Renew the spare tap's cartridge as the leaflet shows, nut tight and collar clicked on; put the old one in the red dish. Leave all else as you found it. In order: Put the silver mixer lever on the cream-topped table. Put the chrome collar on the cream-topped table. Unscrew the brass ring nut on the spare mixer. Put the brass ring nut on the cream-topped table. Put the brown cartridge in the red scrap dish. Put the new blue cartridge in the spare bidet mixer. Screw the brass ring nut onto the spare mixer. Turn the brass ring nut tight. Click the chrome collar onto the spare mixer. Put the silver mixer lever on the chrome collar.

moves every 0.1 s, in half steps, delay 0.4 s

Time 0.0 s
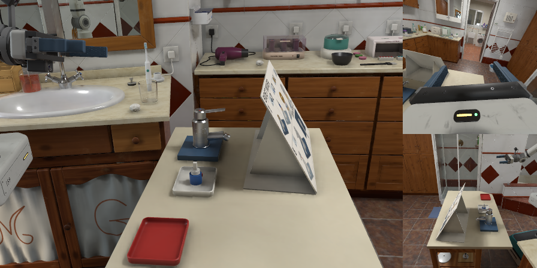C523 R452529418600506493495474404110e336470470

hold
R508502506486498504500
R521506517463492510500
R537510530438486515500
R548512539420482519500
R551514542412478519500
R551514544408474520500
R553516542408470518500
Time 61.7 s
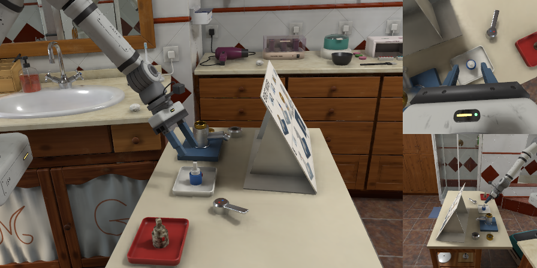C523 R489610474550582473453500412053e398492480

R516544490
R512538491
R511528493
hold
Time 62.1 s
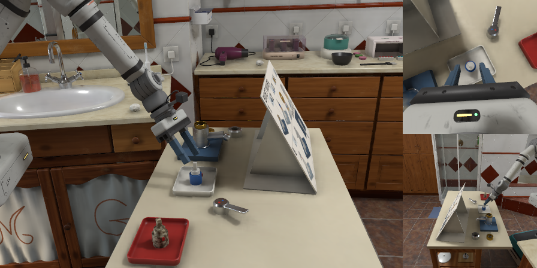C523 R491618472550582473453500412046e404497480

hold
hold
R500500500500500500468
hold
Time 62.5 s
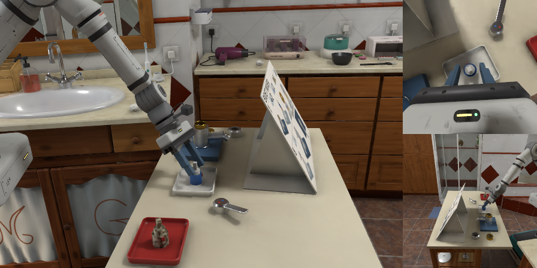C523 R493624471550582473453500412046e409501480

hold
hold
hold
hold
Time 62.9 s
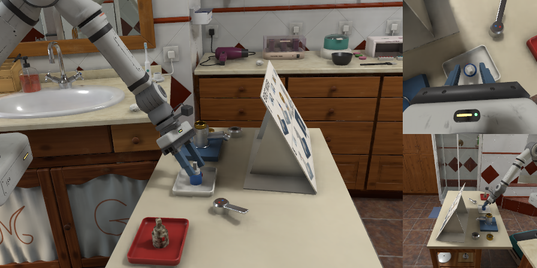C523 R493623471550582473453500412037e409501480

hold
hold
hold
hold
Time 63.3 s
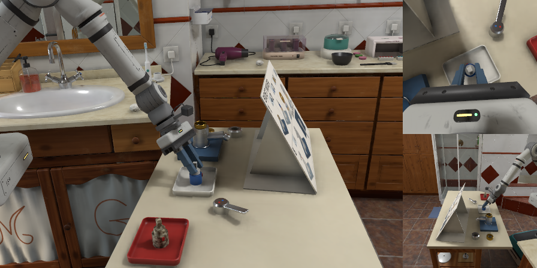C523 R493623471550582473453500412024e409501480

R501470502
R500442506
R500424523
R501428541
R506436571
R508444591
R507450604501502502500
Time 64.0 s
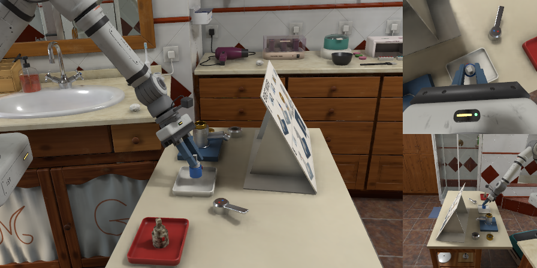C523 R493614473550582473453500412024e404496480

R510452607
R510452607502504499500
R508452608
R507454604499504498500
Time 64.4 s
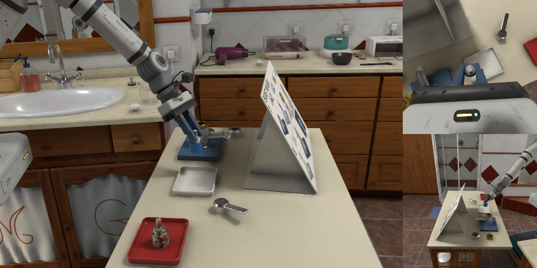C523 R495603489549583473452499412024e398493487

R507460597
R507482579
R505506557500502500500
R502530532
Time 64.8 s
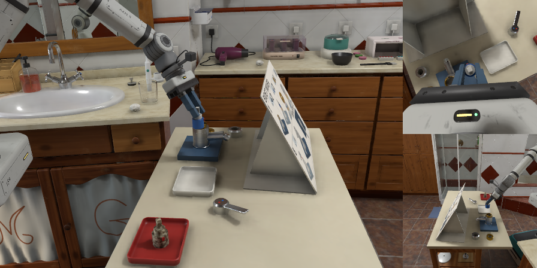C523 R496593511549583472450500413024e396494496

R500542516
R502530506
R500512500
hold
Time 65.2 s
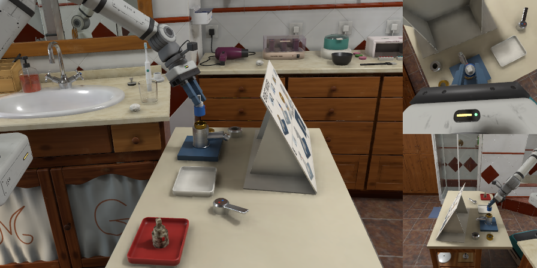C523 R497593524548583471449500414024e398498503

hold
hold
R500502500
R500506500
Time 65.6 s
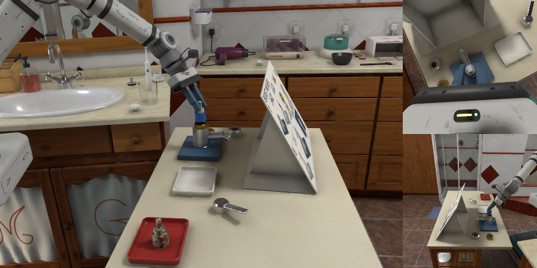C523 R497597524548583471449500414024e400500504

R500510500
R500512500
R498512501
R498512501
R498512501
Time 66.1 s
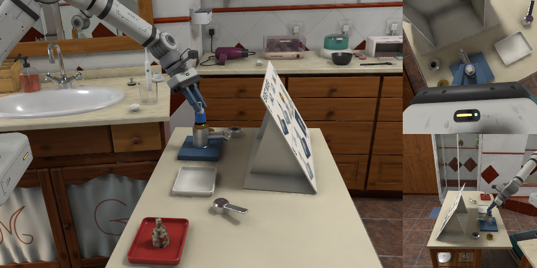C523 R498598524548583471449500414024e400500504

R500514500
R500512500
R500510500
R500510500
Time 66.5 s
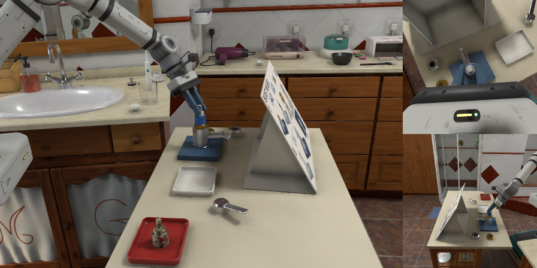C523 R497601524548582471449500414024e401501505

R500512500
R500512500
R500512500
R500512500
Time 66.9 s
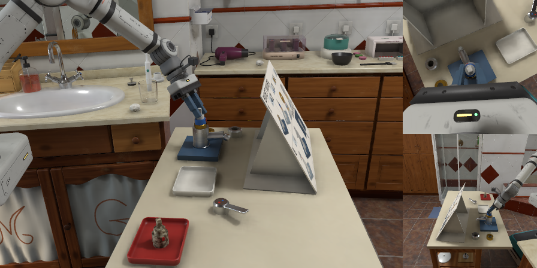C523 R497604524548583471449500414024e402503505

R500512500
hold
hold
R500504500
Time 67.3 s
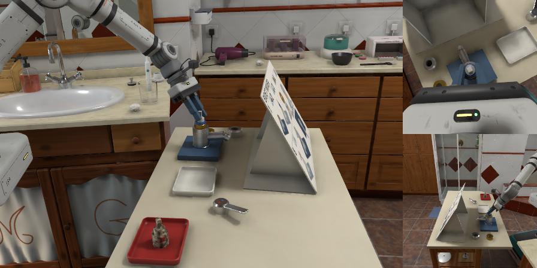C523 R497606524548582471449500414024e403504506

R500502500500500500520
hold
hold
hold
hold
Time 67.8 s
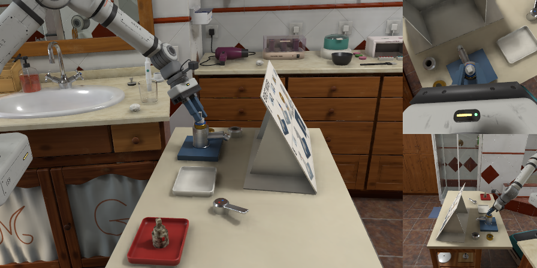C523 R497606524549582471449500414031e403504506

hold
R500472500
R500446500
R500432506501498504500
R500442516502494508527
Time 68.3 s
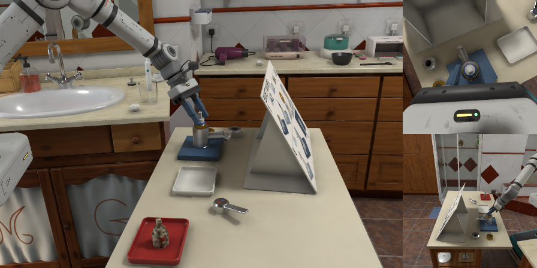C523 R498606524549582471449500414044e403504506

R506462530504490515500
R506484540505486519500
R507504550507482525500
R507516556507480527500
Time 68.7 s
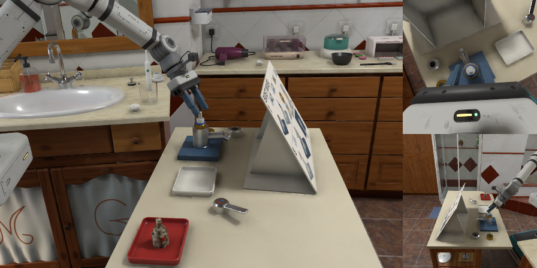C523 R498595526547584472450499413044e399500504

R510522560508478529500
R508524560508478529500
R508524560510476528500
R505526559510476528500
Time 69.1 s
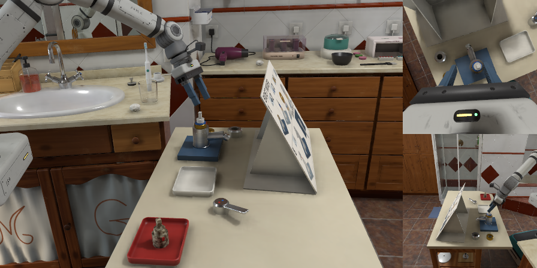C523 R499594534538590480460496409071e403504506

R507534556510478528500
R507546556509478527500
R508564552510480522500
R505576542509484518500
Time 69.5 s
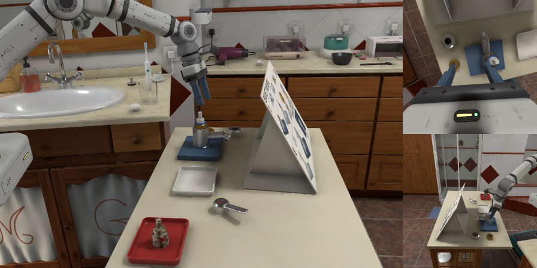C523 R500599546521597490476495403071e411516510

R503574526506490513500
R502562514504494507500
R499534504
hold
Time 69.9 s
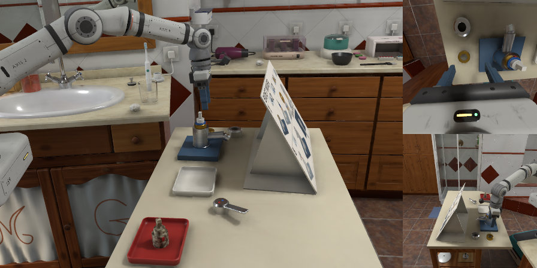C523 R502609557505600498491498400071e420536515

hold
hold
R500500500
R500512500500500500497
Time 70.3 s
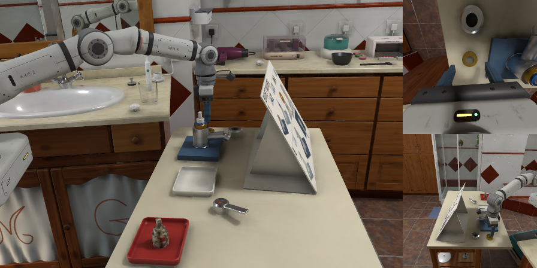C523 R502619560500600500495500400071e422543516

R500532500
R500548500
R500550500
R499544498
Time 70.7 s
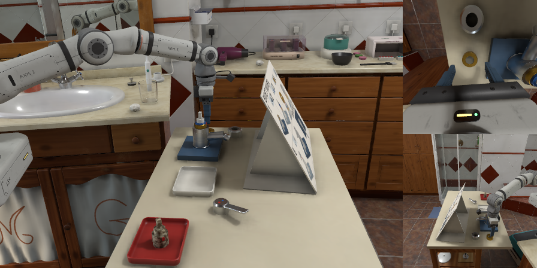C523 R502620560500600500495500400071e422544516

R499538498
R500528500
hold
R500504500
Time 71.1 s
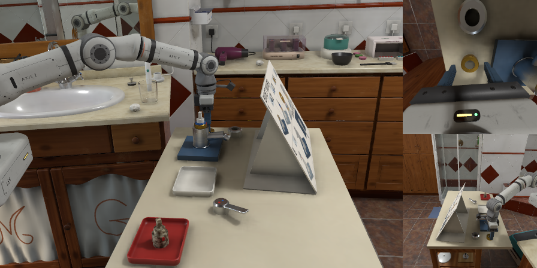C523 R502630560500600500495500400068e423548517

hold
R500500500500500500468
hold
hold
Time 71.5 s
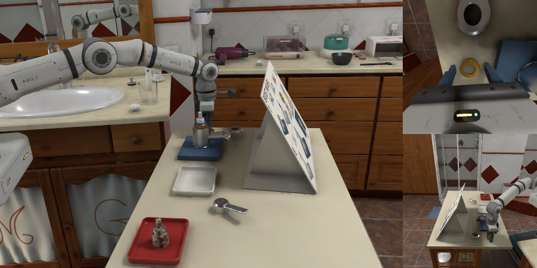C523 R502633560500600500495500400068e423550517

hold
hold
hold
hold
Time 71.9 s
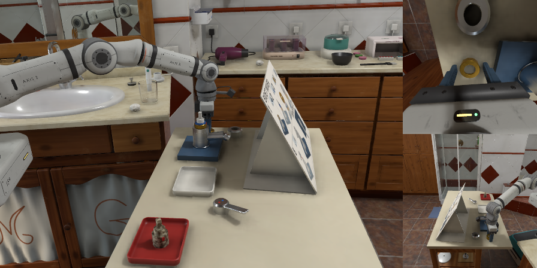C523 R502633560500600500495500400053e423550517

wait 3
R499470498
R499436496
R496402486
R493392473500496500500
R492390455500494500500
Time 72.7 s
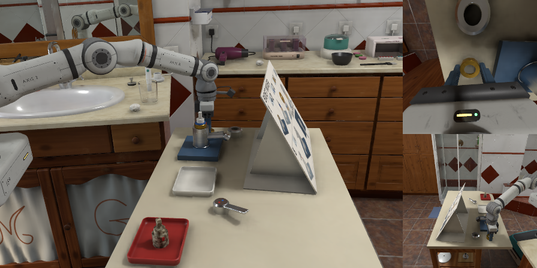C523 R502632560500600500495500400046e423550517

R489398437498492501500
R485410421498490501500
R485422411499488502500
R484432409501488502500
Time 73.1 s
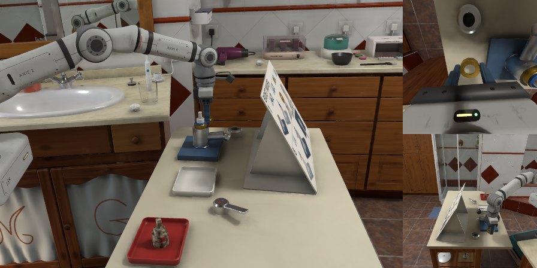C523 R501612555500600500497500400046e420534513

R485442413500488500500
R485464429500492500500
R490490447498494501500
R496524468
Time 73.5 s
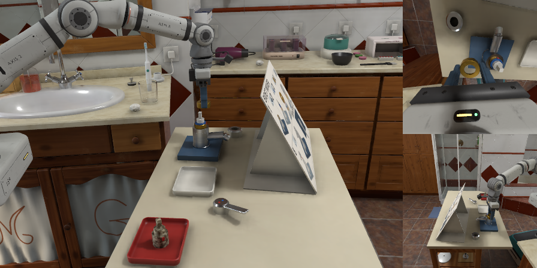C523 R499597540500600500503500400046e415517503

R498540484500498500500
R498530494
hold
R500500500
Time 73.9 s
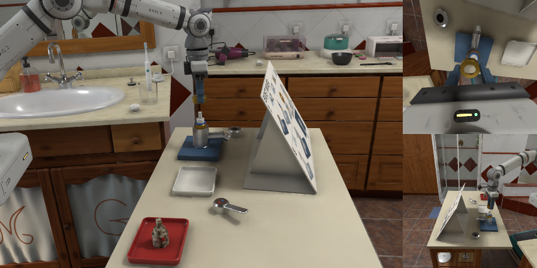C523 R496593526500600500509500400046e412509497

hold
hold
R498500501
R498506501
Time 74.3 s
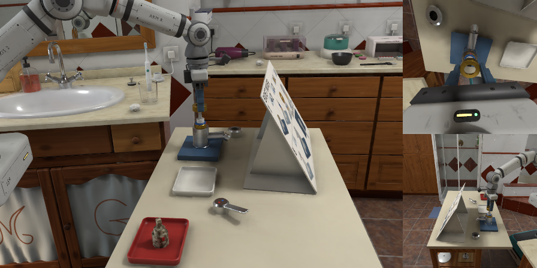C523 R496597526500600500509500400046e412510496

R498510501
R500512500
R500512500
R500512500
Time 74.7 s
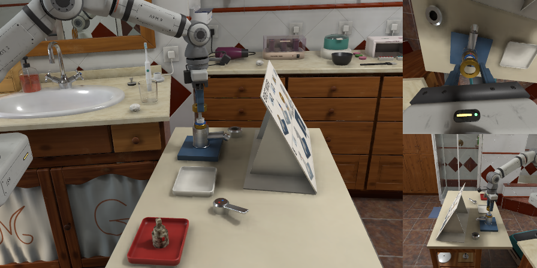C523 R496597526500600500509500400046e412510496

R499512498
R499510498
R498510499
R498510501
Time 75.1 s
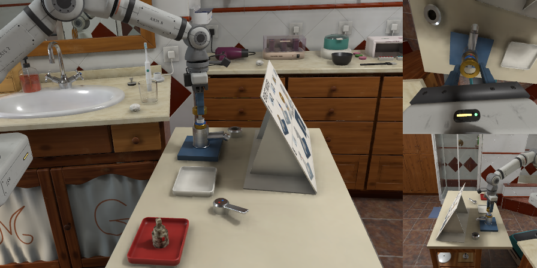C523 R496601526500600500509500400046e413511497

R500510500
R500510500
R500512500
R500512500
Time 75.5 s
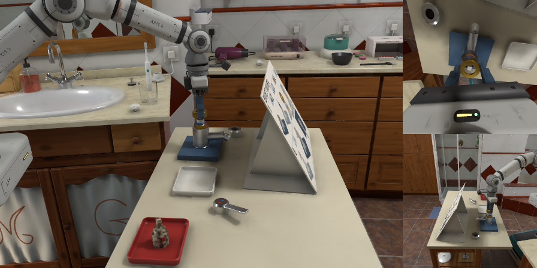C523 R496603525500600500509500400046e414512497

R500512500
R500510500
R498510501
R498512501
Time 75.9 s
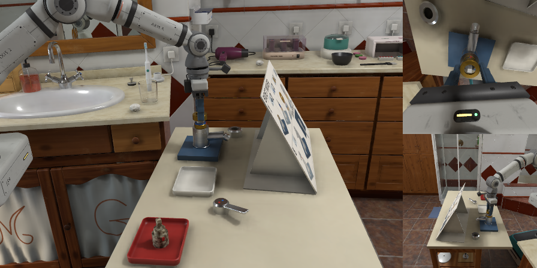C523 R496605526500600500509500400046e414513497

R500512500
R500512500
R500510500
R498510501
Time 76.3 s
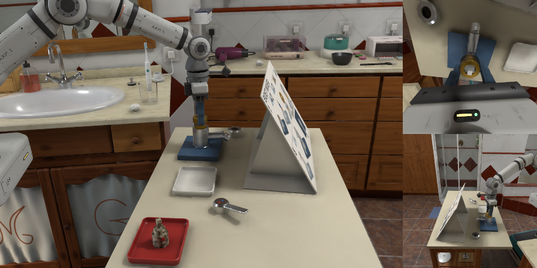C523 R496608526500600500509500400046e415513497

R499506498
hold
hold
R499506498500546500500
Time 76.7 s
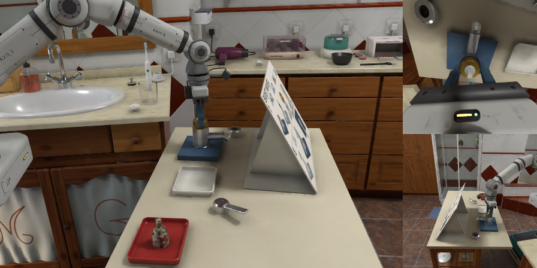C523 R496610526500600500509500400046e415514497

R499508498500592500500
R499508498500616500500
R500508500501618502500
R500508500501620502500
R500508500500622500500
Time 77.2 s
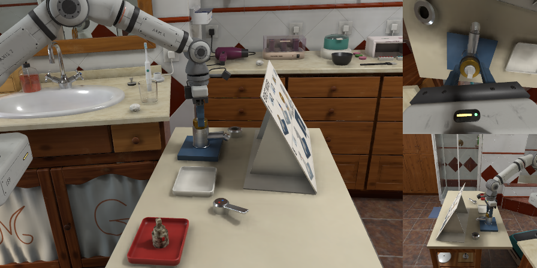C523 R496610526500600500490500400046e415514497

R500508500500620500500
R500508500500620500500
R500508500500620500500
R501508502500620500500
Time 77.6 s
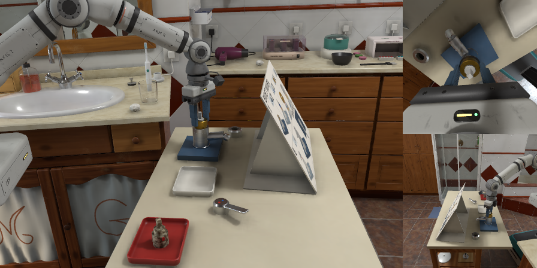C523 R496610525500600500421500439046e415515497

R501508502500620500500
R501508502500622500500
R502508501500622500500
R502508501500620500500
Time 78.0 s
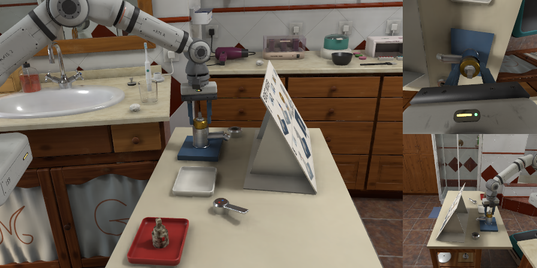C523 R496610525500600500404500527046e415515497

R502508499499620498500
R502508499499620498500
R502506499500620500500
R502506499500620500500
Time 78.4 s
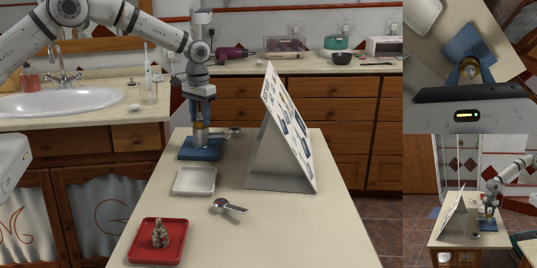C523 R496610526500600500446500584046e416515498

R502506499500620500500
R502506499499620498500
R502506499499622498500
R501506498500622500500
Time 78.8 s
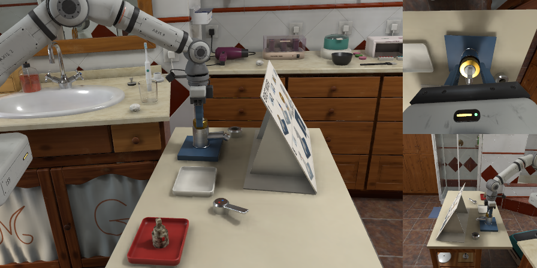C523 R496610526500600500525500597046e415515498

R501506498502620499500
R501506498499620498500
R501506498499620498500
R501506498499620498500
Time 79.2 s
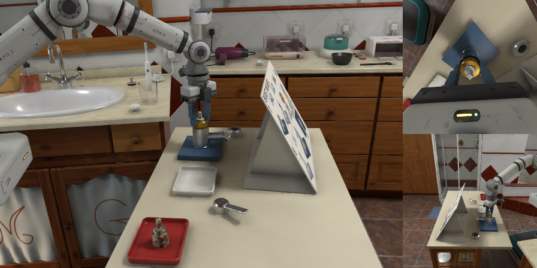C523 R496610526500600500593500537046e415515498

R501506498500620500500
R499506498500614500500
R499506498499576498500
hold
